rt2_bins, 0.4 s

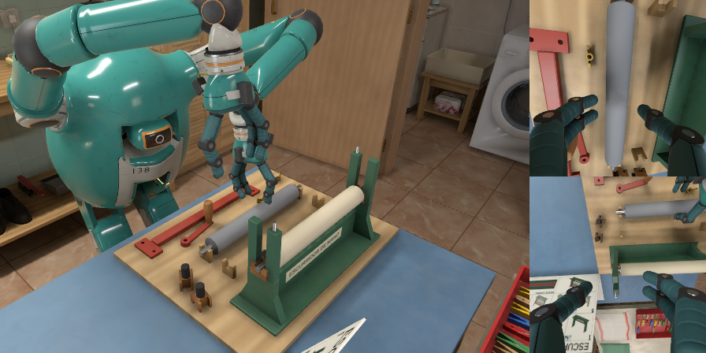R 607 -94 316, 16 1 -99, -9 100 -1, 70, tips 0 -44 145, 12 43 147, -12 43 147. L 466 82 95, 18 3 -98, 98 10 18, 54, tips 0 36 146, 12 -35 147, -12 -35 147. Base. Camera 1087 -497 671, -61 59 -53, 69 73 3

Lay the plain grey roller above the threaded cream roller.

0 128 128 128 128 128 128 113 128 128 128 128 128 128 128 128 128 132 122 103 127 128 128 144 128 128 128 128 128 128 128 128 128 128 128 128
